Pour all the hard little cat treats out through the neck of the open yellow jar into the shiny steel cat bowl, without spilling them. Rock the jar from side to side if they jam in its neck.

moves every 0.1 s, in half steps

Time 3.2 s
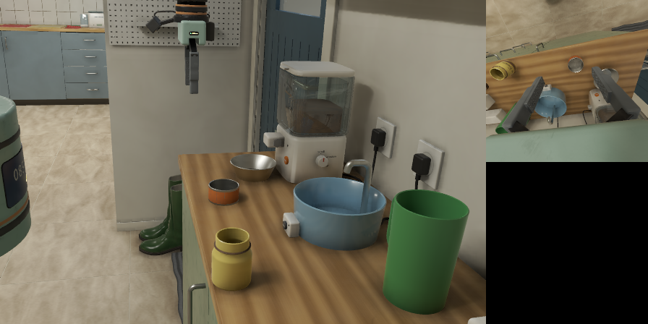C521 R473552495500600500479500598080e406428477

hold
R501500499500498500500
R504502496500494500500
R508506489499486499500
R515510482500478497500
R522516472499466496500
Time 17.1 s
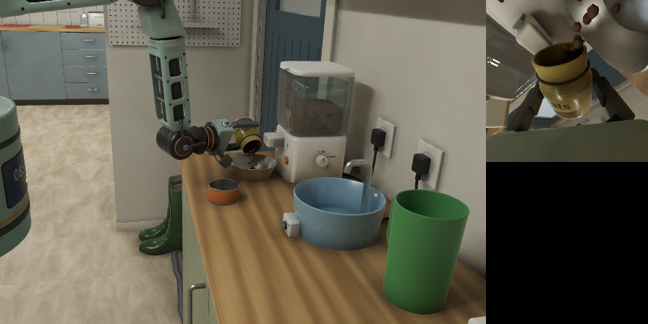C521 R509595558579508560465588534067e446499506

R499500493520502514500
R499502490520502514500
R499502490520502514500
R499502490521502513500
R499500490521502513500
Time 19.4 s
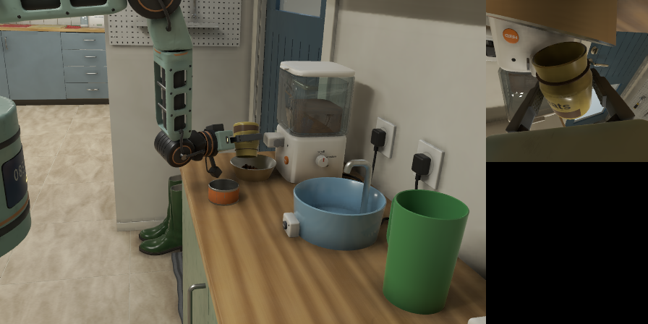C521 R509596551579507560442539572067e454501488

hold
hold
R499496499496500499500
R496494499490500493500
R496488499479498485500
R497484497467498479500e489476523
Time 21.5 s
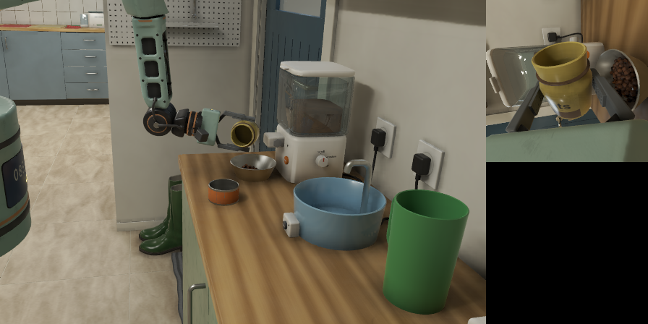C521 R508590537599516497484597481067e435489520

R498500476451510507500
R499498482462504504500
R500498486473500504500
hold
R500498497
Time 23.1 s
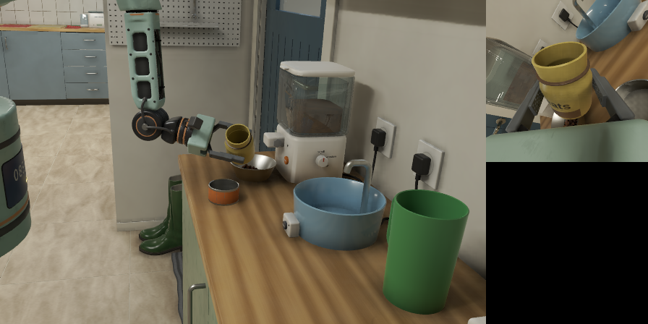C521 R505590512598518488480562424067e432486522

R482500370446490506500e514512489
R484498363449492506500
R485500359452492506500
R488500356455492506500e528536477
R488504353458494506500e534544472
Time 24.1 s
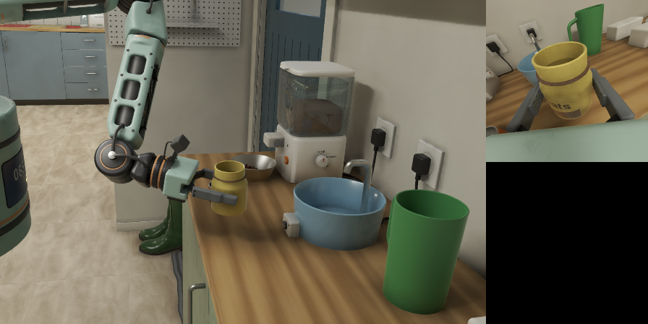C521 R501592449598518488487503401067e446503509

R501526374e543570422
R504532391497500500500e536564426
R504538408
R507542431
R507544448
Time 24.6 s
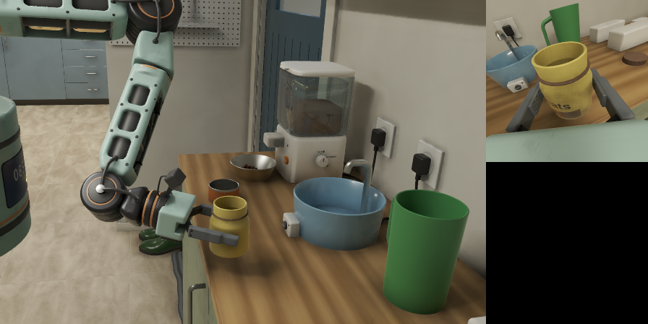C521 R502600426598517488488500401067e453518494

R506544466
R503542477
R500536489e504528479
R500530494
R500522497
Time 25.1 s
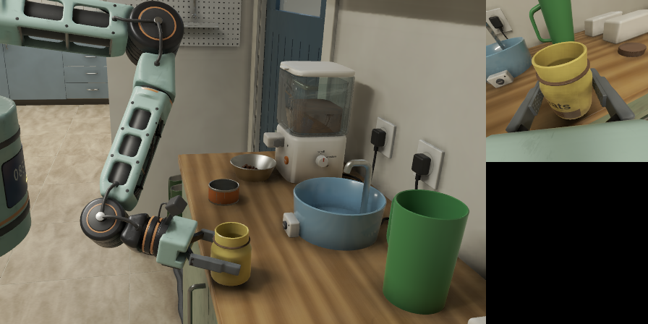C521 R503608421598517488488500401067e455526488

R499514499
hold
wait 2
R500500500500500500513
hold
hold
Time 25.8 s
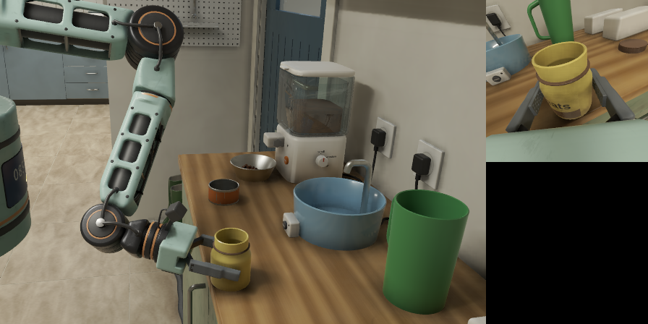C521 R503611421598517488488500401067e455528487

hold
hold
hold
R497498500
R490498501
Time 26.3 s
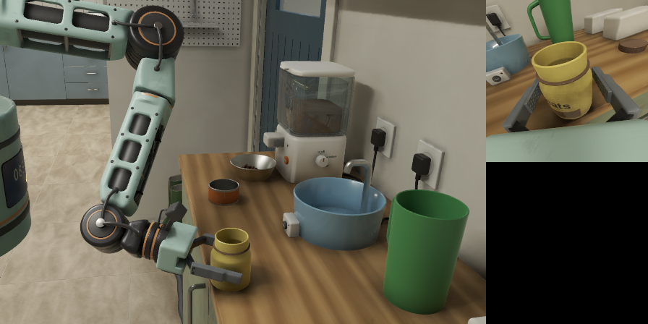C521 R502611421598517488488500401080e455528487

R479496504
R458492506
R435486509
R415476509
R407466512e499494507
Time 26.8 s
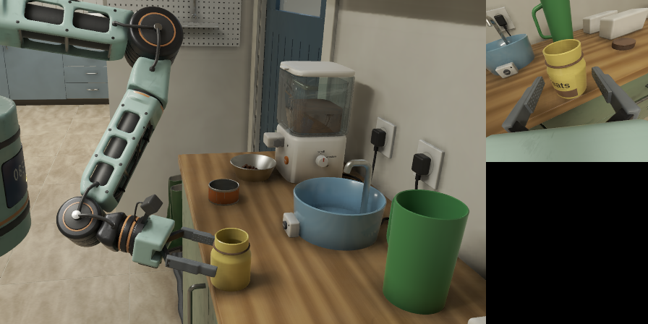C521 R490608423598518488488500401080e454528489

R412458512e499490510
R425454510e500486506
R446460506
R465470504
hold
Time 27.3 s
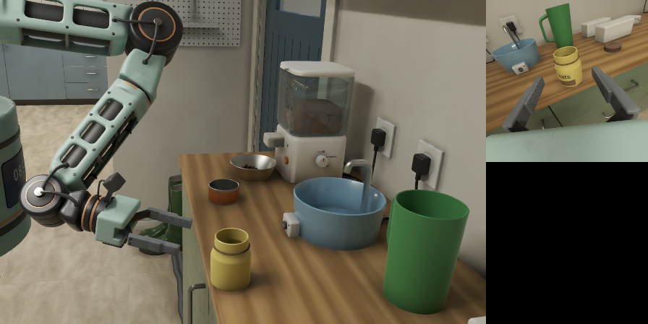C521 R477600424598518488488500401080e454526491

hold
hold
hold
hold
hold
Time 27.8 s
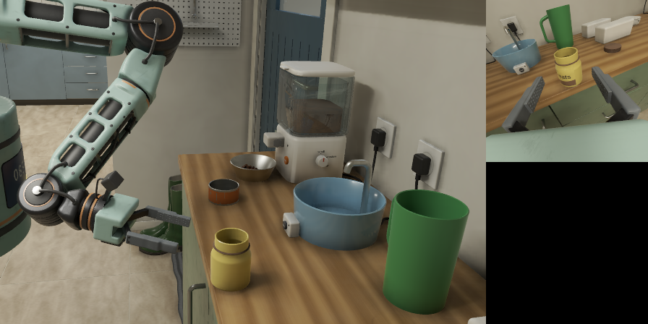C521 R477600424598517488488500401080e454526491

hold
R499500499
hold
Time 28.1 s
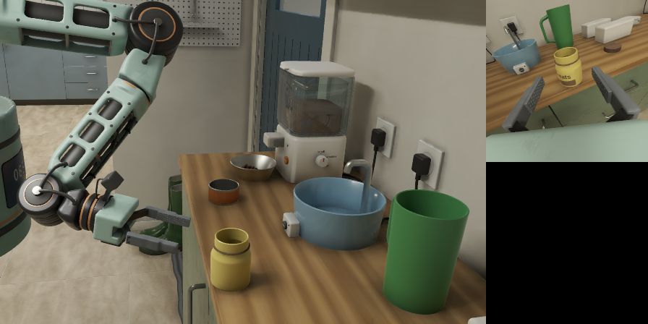C521 R477600424598517488488500401080e454526491

hold
hold
hold
hold
hold
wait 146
done
